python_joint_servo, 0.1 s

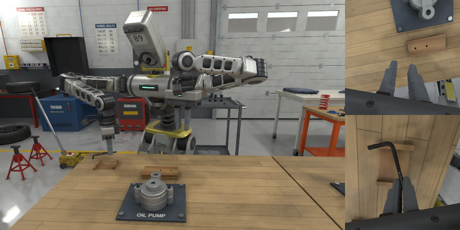R joints 97 17 -104 102 -86 77 127, 390 -14 56, 0 0 -100, -68 -73 0, 5. L joints 137 69 -121 116 -70 95 44, 363 308 205, 1 -1 -100, 0 -100 1, 20. Torso joints 340. Base. Camera 911 562 404, -85 -45 -26, -47 88 -1
right.servo_j([1.696, 0.300, -1.808, 1.783, -1.494, 1.351, 2.214])
right.gripper.move(0.005)
left.servo_j([2.394, 1.201, -2.106, 2.023, -1.218, 1.663, 0.767])
left.gripper.move(0.020)
torso.move(0.340)
base.move(0.000, 0.000, 0.000)

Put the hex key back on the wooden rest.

right.servo_j([1.674, 0.277, -1.825, 1.763, -1.514, 1.330, 2.469])
right.gripper.move(0.000)
left.servo_j([2.387, 1.275, -2.115, 2.007, -1.271, 1.698, 0.693])
